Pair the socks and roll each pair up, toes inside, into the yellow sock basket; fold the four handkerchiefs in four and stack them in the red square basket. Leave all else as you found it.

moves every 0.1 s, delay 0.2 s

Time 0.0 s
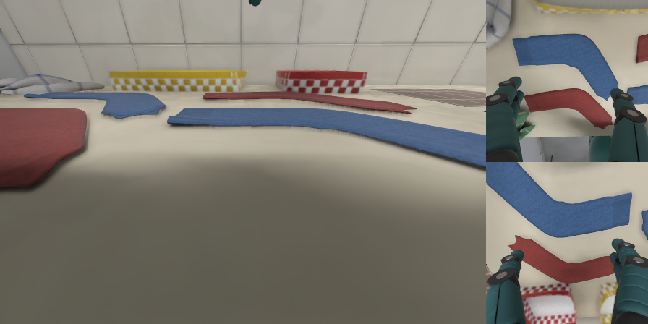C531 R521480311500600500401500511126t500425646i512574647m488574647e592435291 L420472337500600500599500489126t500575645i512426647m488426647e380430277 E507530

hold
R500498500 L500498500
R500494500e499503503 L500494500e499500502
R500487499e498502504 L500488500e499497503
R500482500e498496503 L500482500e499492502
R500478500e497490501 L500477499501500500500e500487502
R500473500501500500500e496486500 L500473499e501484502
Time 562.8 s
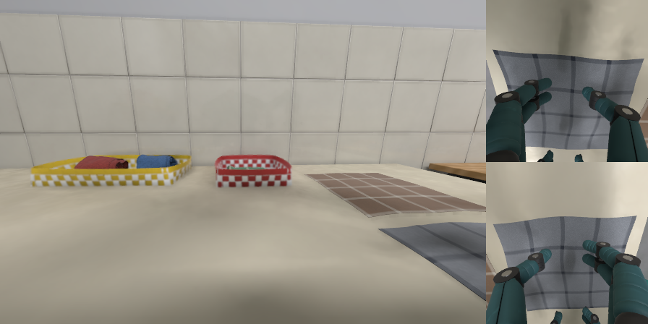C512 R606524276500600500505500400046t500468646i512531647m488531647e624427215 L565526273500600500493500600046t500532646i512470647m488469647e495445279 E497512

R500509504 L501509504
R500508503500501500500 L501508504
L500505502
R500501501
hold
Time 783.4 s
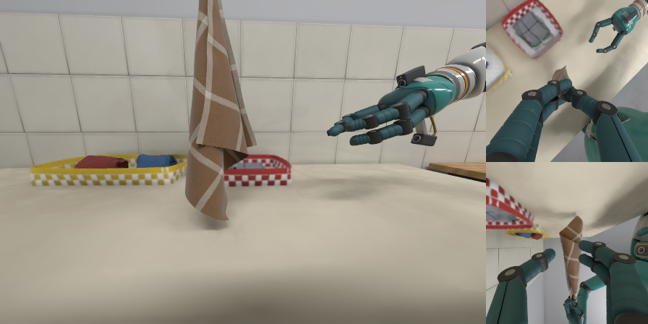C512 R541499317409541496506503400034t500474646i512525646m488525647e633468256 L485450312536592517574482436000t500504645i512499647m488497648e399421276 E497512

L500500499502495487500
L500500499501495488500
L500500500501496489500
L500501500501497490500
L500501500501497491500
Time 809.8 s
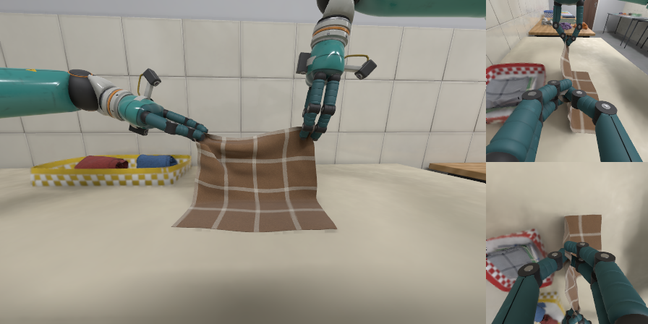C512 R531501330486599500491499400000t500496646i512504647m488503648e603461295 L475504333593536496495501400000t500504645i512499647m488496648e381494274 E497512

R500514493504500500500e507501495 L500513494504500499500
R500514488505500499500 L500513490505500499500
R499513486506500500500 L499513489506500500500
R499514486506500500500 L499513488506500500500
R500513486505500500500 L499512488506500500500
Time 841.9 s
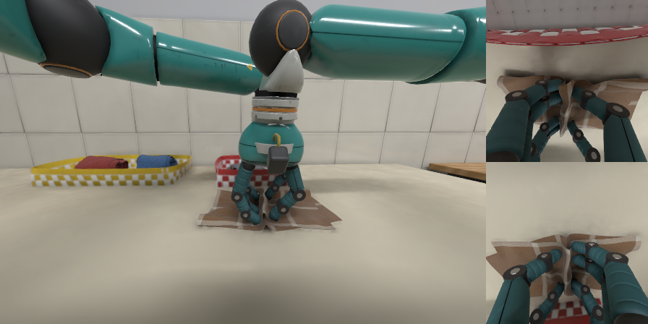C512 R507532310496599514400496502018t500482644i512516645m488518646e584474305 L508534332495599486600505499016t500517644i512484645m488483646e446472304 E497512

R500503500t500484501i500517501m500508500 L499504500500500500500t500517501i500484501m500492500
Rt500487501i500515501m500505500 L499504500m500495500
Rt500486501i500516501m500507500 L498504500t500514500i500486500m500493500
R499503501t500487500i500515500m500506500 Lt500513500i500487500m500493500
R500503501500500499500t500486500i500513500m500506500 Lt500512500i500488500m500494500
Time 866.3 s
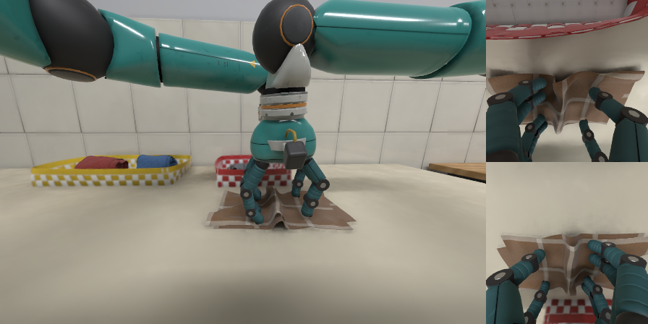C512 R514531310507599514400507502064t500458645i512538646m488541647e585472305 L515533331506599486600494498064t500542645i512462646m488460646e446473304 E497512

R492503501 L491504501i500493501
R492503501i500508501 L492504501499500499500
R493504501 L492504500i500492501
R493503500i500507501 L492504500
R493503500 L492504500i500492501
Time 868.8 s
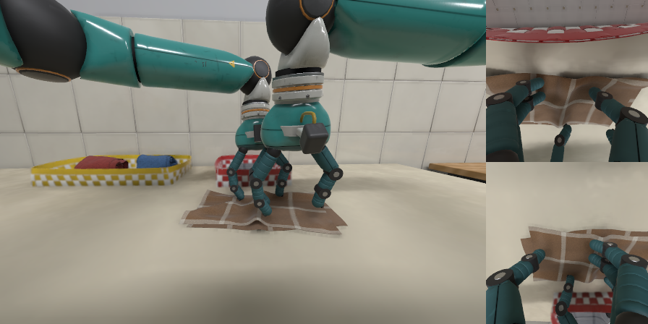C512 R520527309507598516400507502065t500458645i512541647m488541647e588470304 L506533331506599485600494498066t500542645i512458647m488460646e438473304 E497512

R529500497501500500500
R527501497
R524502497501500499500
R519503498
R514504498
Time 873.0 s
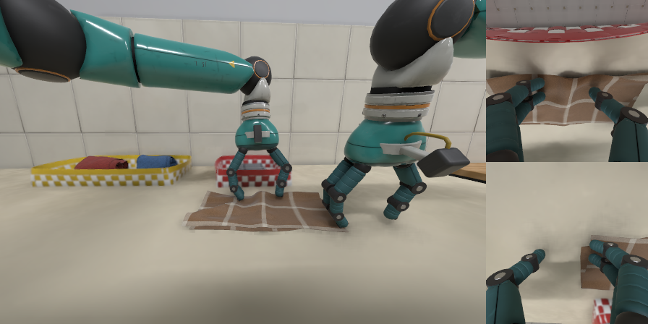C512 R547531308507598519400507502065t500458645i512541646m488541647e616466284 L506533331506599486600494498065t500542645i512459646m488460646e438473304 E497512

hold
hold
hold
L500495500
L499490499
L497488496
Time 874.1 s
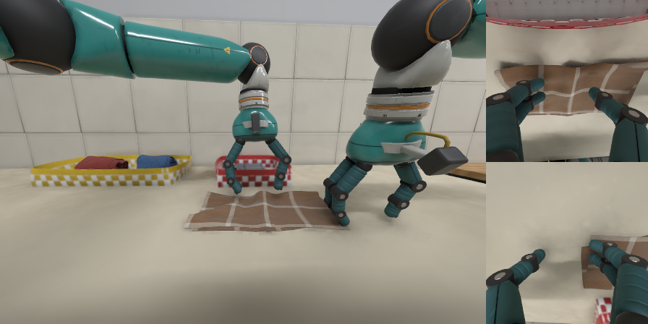C512 R548531309507598519400507502065t500458645i512541647m488541647e617466283 L505528328505599486600495500065t500542645i512459646m488460646e435471304 E497512

L489500478500496502500
L489500478500496503500
Ri500499500 L490499478499496503500
L490500478499496502500
L490500480499496502500
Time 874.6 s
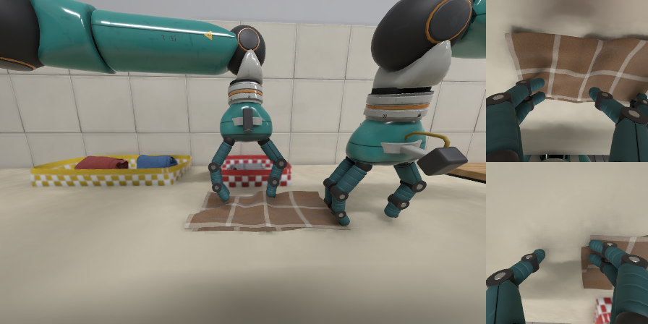C512 R548531309507598519400507502065t500458645i512540647m488541647e617466283 L499527317502599486600499507065t500542645i512459646m488460646e427470303 E497512

L491501482499497502500
L493504485500498502500
L495506489500499501500
L496507493
Ri500499500 L497508495
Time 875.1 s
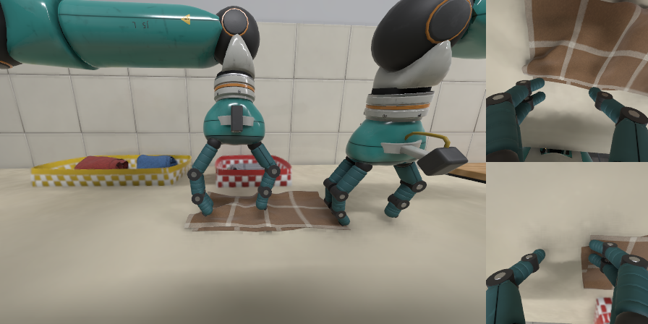C512 R548531309507598519400507502065t500458645i512540647m488541647e617466283 L494528307500599486599502513065t500542645i512459646m488460646e422470302 E497512

L498509495
L498508495
L498505497
hold
hold
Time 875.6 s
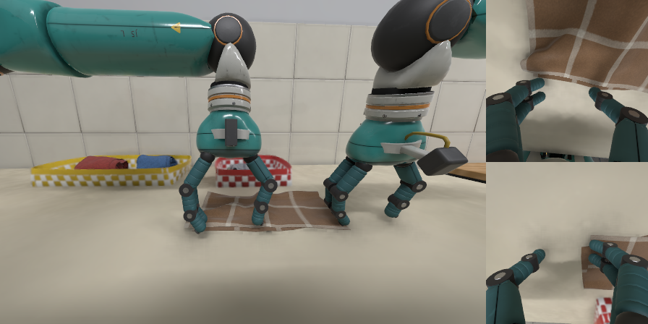C512 R548531309507598519400507502065t500458645i512541646m488541647e617466283 L493532303500599486599502513065t500542645i512459646m488460646e420472302 E497512

hold
Ri500500501 L501501500
L501502500
L500503500
L500504501
L500504501
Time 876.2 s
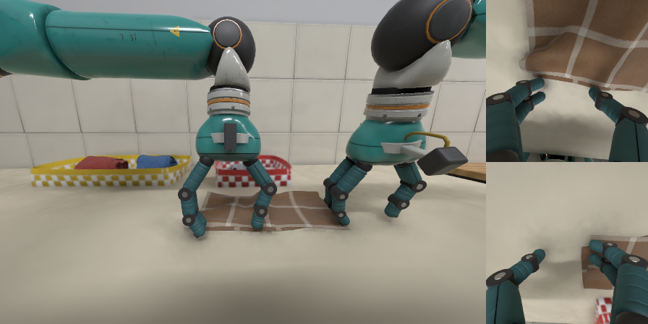C512 R548531309507598519400507502065t500458645i512541647m488541647e617466283 L493533303499599486599502513065t500542645i512459646m488460646e420473302 E497512

Ri500500499 L500504501
R500500500500500500500 L500500500i500500501
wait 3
Ri500500501
hold
hold
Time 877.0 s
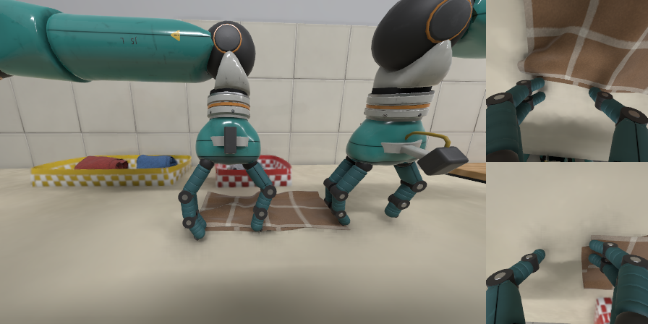C512 R548531309507598519400507502065t500458645i512541647m488541647e617466283 L493534303499599486599503513065t500542645i512459647m488460646e420473302 E497512

R500501500 L500501500
R500502501 L500502500
R500503501
Ri500501500
L500503500
hold
Ri500502500 L500502500
hold
R502503501
R503503502
R504502503i500502501 Lt500501500
R505502504 L500503500
R505502504
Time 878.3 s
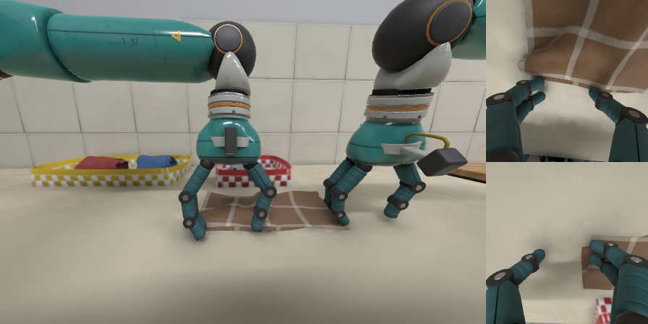C512 R548532310506598519400506502065t500458645i512541646m488541647e617466283 L493534303499599486599503513065t500542645i512459647m488460646e420473302 E497512

R504502504
R504502504i500499501 L500502500
R504502504i500498501
R503502504
R503502504i500497501
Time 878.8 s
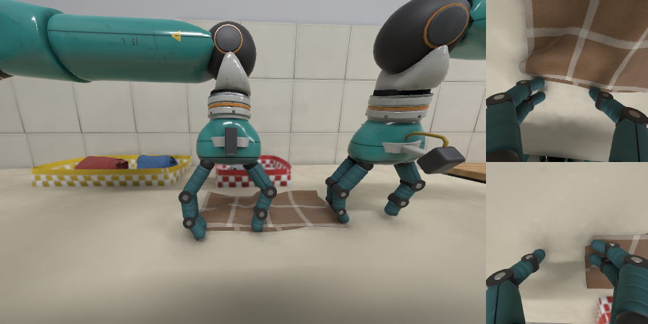C512 R550531311506598519400506502067t500458645i512543646m488541647e618465282 L493534303499599486599503513066t500542645i512459647m488460646e420473302 E497512

R503502504i500496501 L500503500
R503502504
R503502504i500496500 Lt500500501
R503502505i500496500 L500502500
Ri500496500
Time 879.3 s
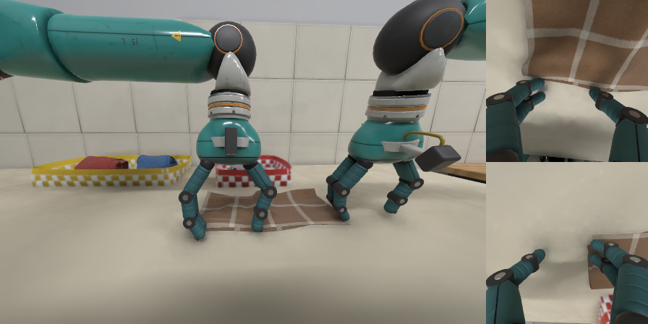C512 R551531313506598519400506502066t500458645i512542647m488541647e619465281 L493534303499599486599503513066t500542645i512459647m488460646e420473302 E497512

hold
hold
R501498500 L499498500
R501494500 L499494500t500501500
R500491500i500500499 L499490501
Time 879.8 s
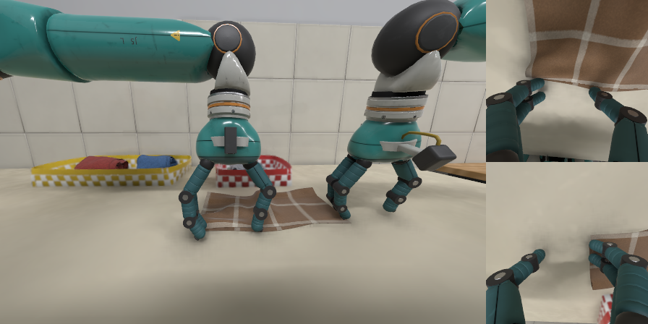C512 R552531314507598519400506502065t500458645i512540647m488541647e619465281 L493534303499599486599502513066t500542646i512459647m488460646e420473302 E497512

R499491499i500502500 L500489501t500500499
R498492499 L501490504
R497493499i500502500 L502492507
R495495498 L503494511500501500500t500496500i500503500m500503500
R493496498 L505495515499502500500t500498500i500502500m500502500
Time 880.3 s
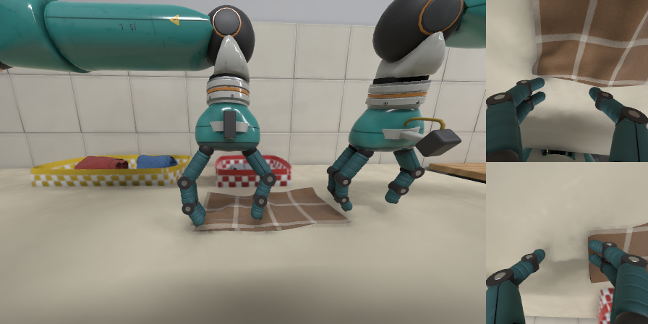C512 R551527314507598519400507502065t500458645i512540647m488541647e619463281 L493529305499599486599502513066t500542645i512459647m488460646e420471302 E497512

R491496498 L506497519499502500500t500494500i500505500m500505500
R491497498 L507498521500502500500t500499500i500502500m500502500
R489498498 L508499522500502500500t500496500i500503500m500503500
R488499497 L508499523500502500500t500499500i500501500m500501500
R487499498 L508499523500502500500
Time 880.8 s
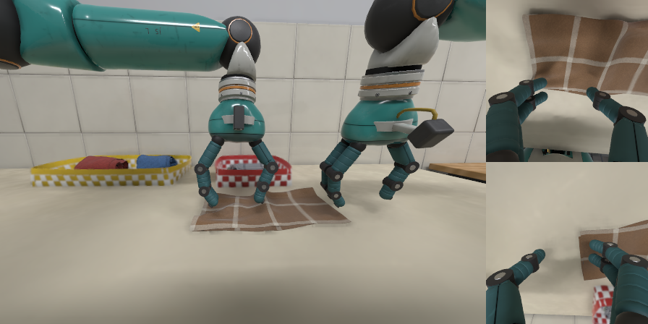C512 R547525312507598519400507502065t500458645i512541647m488541647e616463284 L496527314499599485599503510058t500538645i512463647m488463646e424470303 E497512

R486499498i500499500m500499500 L508498522500502500500
R483500499500499501500 L508499520500502500500t500496500i500504500m500503500
R481501499499499502500t500501500 L508500518t500499500i500501500m500501500
R479501499499499502500t500505500i500497500m500497500 L508500515500501499500t500496500i500503500m500503500
R478501499499498502500t500502500m500498500 L508501511t500501500i500500499m500500501
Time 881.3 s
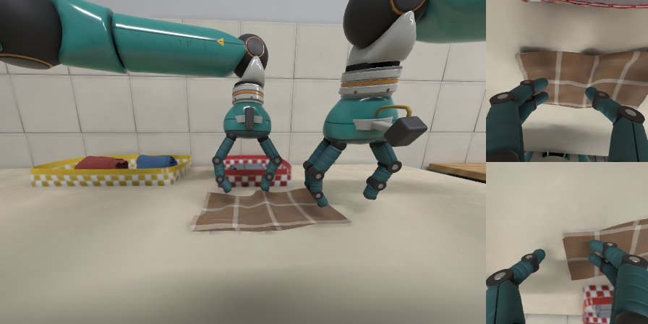C512 R539525311506598519400506501065t500458645i512540647m488540647e610465290 L500526325498599484600503506054t500535645i512465647m488465647e433469304 E497512

R476501500499498502500t500506500i500495500m500495500 L509501508m500499500
R476502500499498502500t500501500i500498500m500498500e480502513 L509502506i500499500m500499500
R476502500499498502500m500499500 L509502505
R476501500500498502500i500499500m500499500 L508502504
R476501499500499502500 L509502504
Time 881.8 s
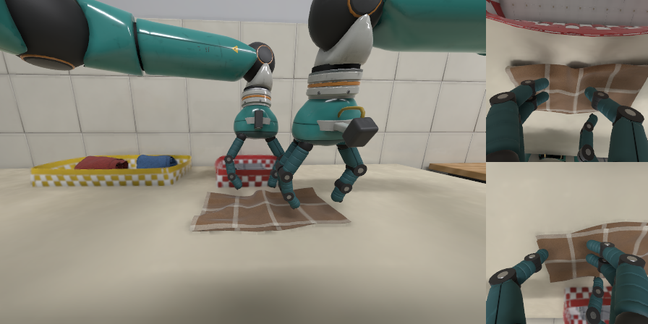C512 R527525311503598517400503498056t500463645i512537647m488537647e601468297 L504527330499599483600502506054t500535645i512465646m488465647e440469304 E497512

R476501500499499502500t500501500 L509502504
R476502500499498502500t500505500i500497500m500497500 L509502504
R478502500499498502500t500501500i500499500m500499500 L508502504
R486501500500499502500
L502501501
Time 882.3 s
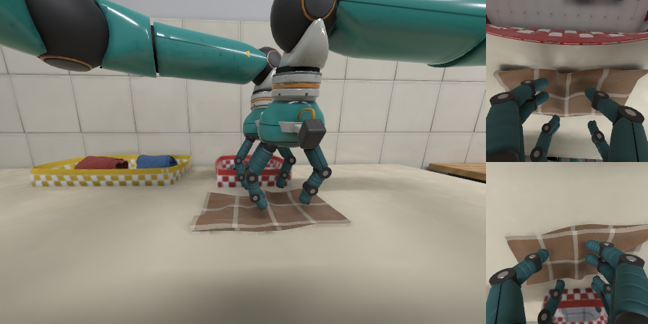C512 R514526311499599516400500495053t500465645i512535647m488535647e590470303 L509528333499599483600502506054t500536645i512465647m488465647e445470304 E497512

hold
L500500500
hold
R500503499 L499503500
R500506499t500501500i500499500m500499500 L499506499500499501500i500501500m500501500
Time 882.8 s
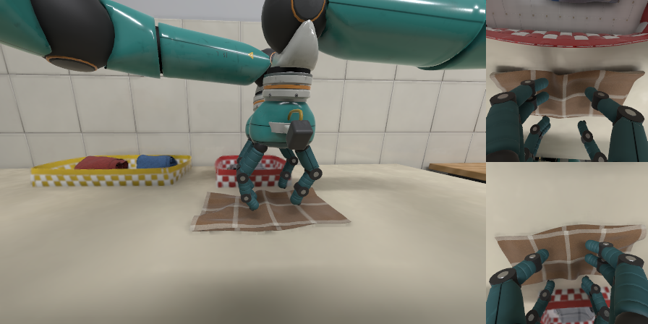C512 R511526311497599516400498494054t500464645i512535647m488535647e587471304 L510528333499599484600502506054t500536645i512465647m488465647e447470304 E497512

R499507500500499500500 L499507499
R499507500 L500507499t500499500
R499507500500499500500 L499507499i500501500
R500506499 L499507499500499500500
R500504499
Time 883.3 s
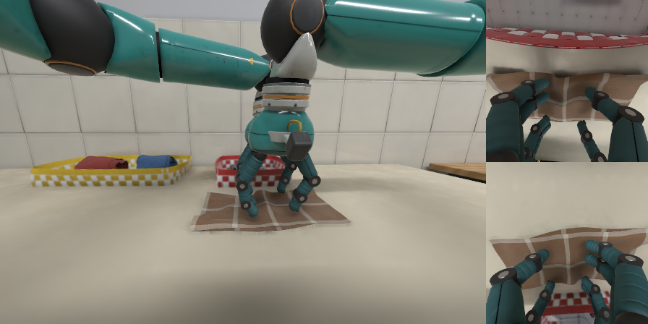C512 R511529311497599516400498493053t500465645i512534647m488534647e587473304 L510531333498599484600503506053t500535645i512465647m488465647e447471304 E497512

R500502500
hold
R500500500
hold
R500501500 L500502500
R500503500 L500503500
R500504500 L500504500
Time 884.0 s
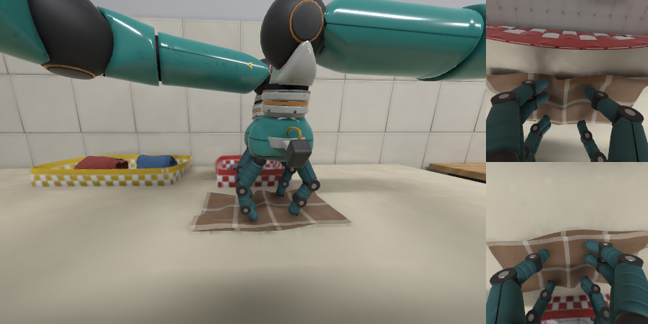C512 R511530311497599516400498493053t500465645i512534647m488534647e587474304 L509532332498599484600503507052t500535645i512466647m488465647e447472304 E497512

R500504500 L500504500
R500503500 L500504500
R500499500 L500500500
hold
hold
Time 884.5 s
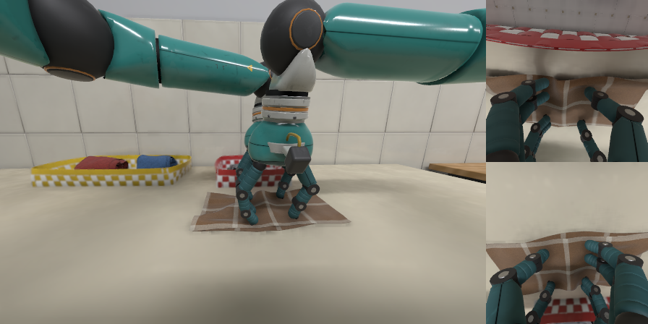C512 R511532311497599516400498493052t500465645i512534647m488534647e587475304 L509534333498599484600503507052t500535645i512466647m488465647e447473304 E497512

hold
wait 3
R500501500500500501500 L500501500
R500503501 L500503500
R500504501 L500504499
R500504501
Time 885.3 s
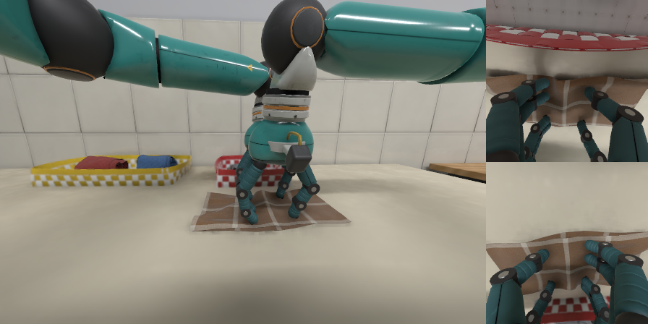C512 R511532311496599516400497493052t500465645i512534647m488534647e588475304 L509534332498599484600503507052t500535645i512466647m488465647e447473304 E497512

hold
L500504500
Lt500501500
Lt500499500
R502504500t500506499i500496500m500495499 L501504500t500494499i500504499m500505499
R503503500t500511498i500492499m500491498 L502503500t500489498i500508499m500509498
R503503501499500500500t500514497i500489498m500489498 L502503500t500486497i500511498m500511498
R503503501t500512497i500489498m500490498 L502503500t500488498i500511499m500509499
R503503500500500500500t500509498i500490499m500491499 L503503500t500491498i500510499m500508499
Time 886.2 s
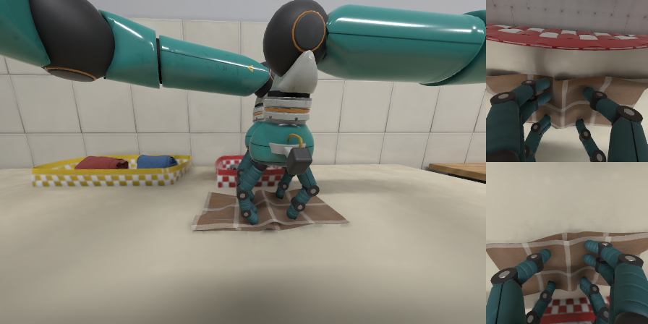C512 R511532311496599516400497493045t500469645i512532646m488530646e588475303 L510534332498599484600503508044t500530644i512468646m488469646e447473304 E497512

R503502500t500507499i500492499m500493499 L503502500t500493499i500508500m500507499
R503503500t500493504i500504503m500504502 L503502500t500508503i500496503m500497502
R499500500500500500500i500507503m500507502 L500500500500500500500i500493503
Ri500509504 Li500491503m500494502
Rt500494502i500508503 Li500492503
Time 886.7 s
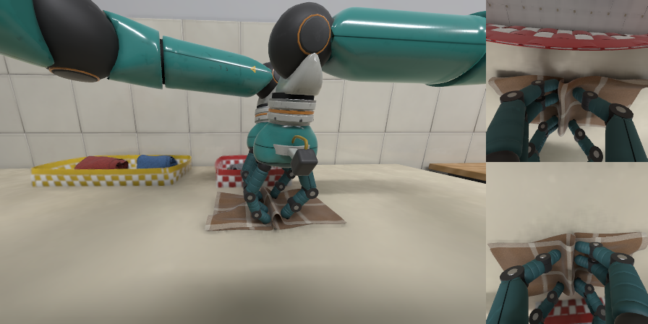C512 R512533311495599516400496493021t500482643i512519644m488519645e590475303 L511534332498599484600503507021t500518643i512480644m488480645e448473304 E497512

Rt500495501i500506502 L499502501i500493502
hold
Rt500496500i500506501
hold
Rt500501500i500501501m500499501
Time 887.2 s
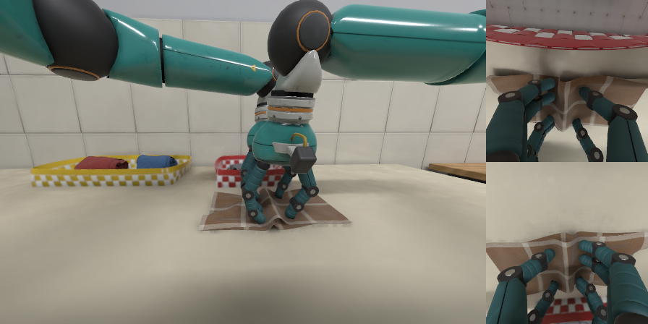C512 R512532311495599516400496493037t500472646i512526647m488526646e590475303 L510534333498599484600503507036t500527645i512474647m488474647e448473304 E497512

R500503500t500504499i500497499m500498500 L499503500
Rt500510498i500492499m500495499
Rt500514496i500489497m500491497 L499504500
R500503500t500510497i500491498m500493498
R501503500t500504499i500495499
Rt500499501i500499501m500500501 L500504500
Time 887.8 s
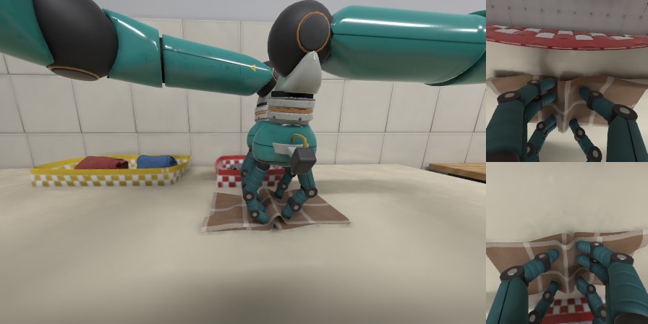C512 R512533311495599516400496493020t500482643i512519645m488520645e590475303 L510534333498599484600503507036t500527645i512474647m488474647e448473304 E497512

R501503501t500497502 L501503500
R502503501i500501501 L501504500t500498499i500501500m500502499
R503503501t500496502i500504502m500502501 L502504500t500492498i500506499m500506499
R504503500t500496502 L502504500t500488497i500511498m500510498
R504503500t500495502i500504502m500502501 L503503500t500489497i500511498m500509498
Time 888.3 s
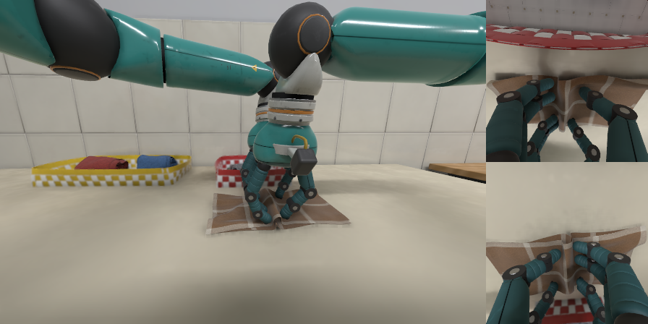C512 R512533312495599516400496493018t500483644i512517645m488519646e590475303 L511534333498599484600504508035t500526645i512473646m488475646e449473304 E497512

R504504501t500499501i500501501m500499500 L503503500t500491497i500509498m500508498
R504504501t500505499i500497500m500495499 L503503500t500493499i500507499m500506499
R504504500t500509497i500493499m500492498 L503503500t500495499i500505499m500505499
R504503500t500510496i500491498m500491497 L503503500t500496500i500504500m500505499
R504503500t500508497i500492499m500493498 L503503500t500496499i500504500m500505499
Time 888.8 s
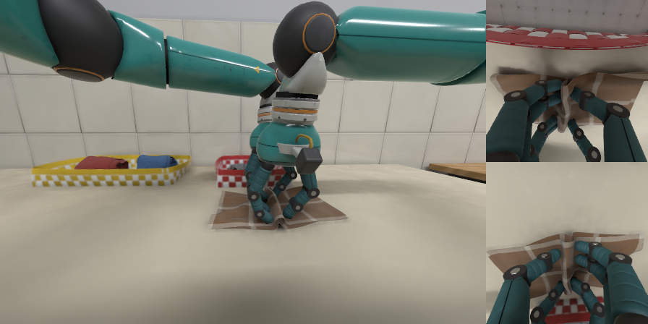C512 R514533312495599516400496493017t500484644i512519645m488518646e591475302 L512534333498599484600503508008t500512642i512486643m488487644e450473304 E497512

R504503501t500505499i500494499m500495499 L503503500500500501500
R503502501500500500500t500504500m500496500 L503503500t500496500i500503501m500504500
R503502500i500497500 L503503500i500503501
R503503500t500504499i500496500m500496499 L503503500t500496499m500504499
R504503501t500505499m500495499 L503504500t500495498i500504500m500506498
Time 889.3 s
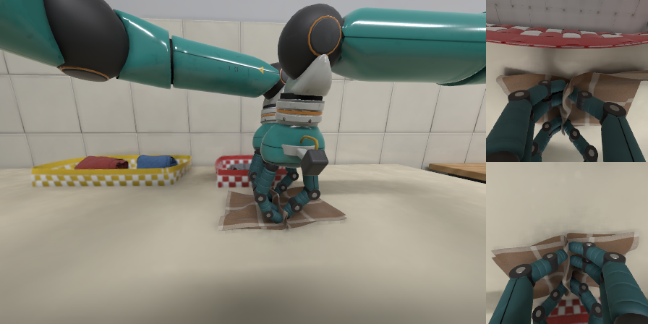C512 R515533312495599516400496493000t500493642i512510643m488510644e593475301 L513534333497599484600504508002t500509642i512490643m488490644e452473303 E497512

Ri500495499
Rt500505498 L502504500i500504500
R501504500t500506498i500494499m500494498 Lt500495498m500505499
hold
Lt500494498i500504499
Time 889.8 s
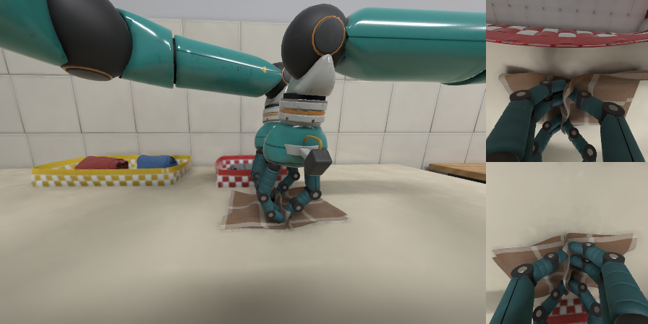C512 R516533312494599516400495493000t500493642i512510644m488510645e594475301 L514534333497599484600504508000t500508642i512491644m488492644e453473303 E497512

Rm500493497 L500504501i500505499
R502504500i500494499 Lm500505498
hold
Lt500493497
R500501501500500500500t500507497
R501501500
R501501500500500499500t500505498i500495499m500494498 L500504500
Rt500499500i500499500m500498499
R501501500t500489502i500508501m500507501
R502500500t500486502i500511501m500510501
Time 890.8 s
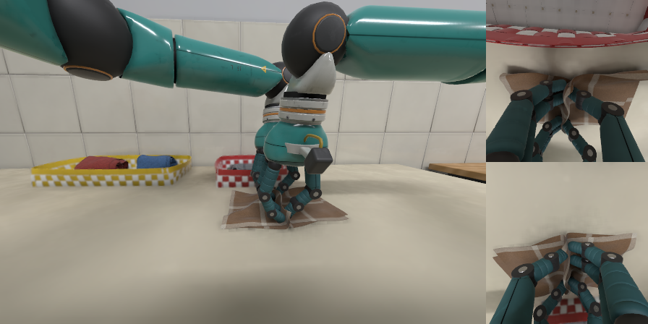C512 R516532312495599516400496493000t500493643i512509645m488510645e594475301 L514534333497599484600504508000t500508643i512491644m488492645e453473303 E497512

R503500500t500487502i500512502m500510501
R503499501t500493501i500510502
R503499500i500507502
R503500498500500501500i500505501
R502500497
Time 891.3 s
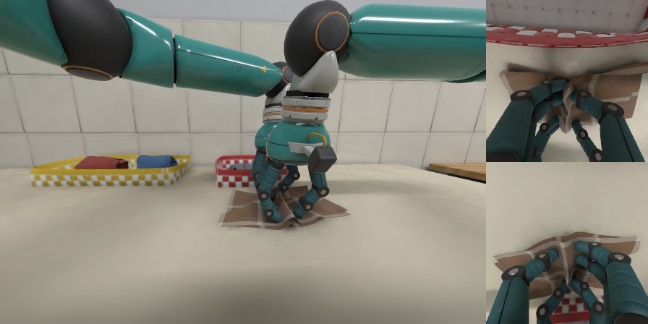C512 R517532312495599516400496493024t500479645i512521647m488520646e595474300 L514534333497599484600504508000t500508643i512491644m488492645e453473303 E497512

R502500496t500501500
R501500495i500500499
R501501495t500505499i500495499m500497500
R500501497t500508498i500492498m500495499
Rt500509497i500491498m500493498
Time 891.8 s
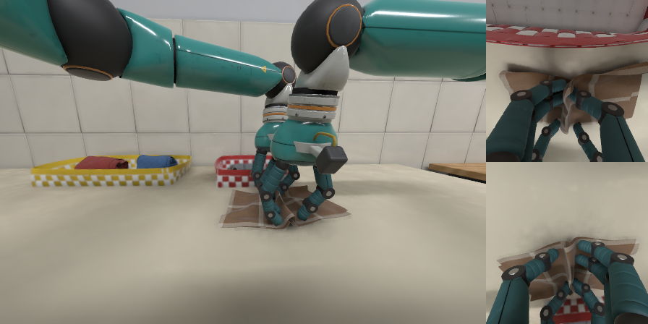C512 R518532309494599516400495493026t500479645i512524647m488520646e596474300 L514534333497599484600504508000t500508643i512491644m488492645e453473303 E497512

R500500500t500497501i500499501m500502501
Ri500502501m500504501
Rt500493502
hold
R500499500i500501500
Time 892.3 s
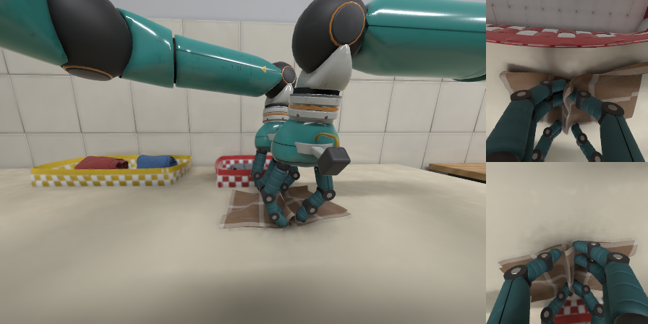C512 R518532309494599516400495493020t500481645i512518646m488519646e596474300 L514534333497599484600504508000t500508643i512491644m488492645e453473303 E497512

R500496500
R500494501t500497500i500503500m500502500
R501495502
R501497502t500498500
R502499502500500502500
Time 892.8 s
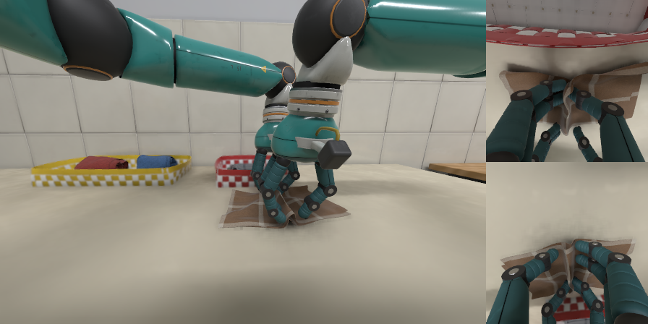C512 R518530309494599516400495493026t500478646i512521647m488521647e596474300 L514534333497599484600504508000t500508643i512491644m488492645e453473303 E497512

R502501502
R502503502
R501503501499500501500
hold
R500501501
